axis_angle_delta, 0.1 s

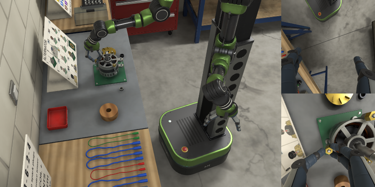R 610 -289 136, -5 1 -100, -96 28 5, 11, tips 0 -15 145, 12 14 146, -12 12 146. L 198 481 256, 0 0 -100, -81 59 0, 126, tips 0 75 145, 12 -74 147, -12 -74 147. Base. Camera 798 1128 1439, -20 -62 -76, -94 34 -3

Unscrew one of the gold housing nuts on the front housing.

right position: 0.0 -0.1 0.1; rotation: 0.00 -0.27 0.96 0.4; gripper: 1.8; thumb: 0.0 -0.4 0.0; index: 0.0 0.5 0.0; middle: 0.0 0.6 0.0
left position: 0.0 0.0 0.0
base: 0.0 0.0 0.0
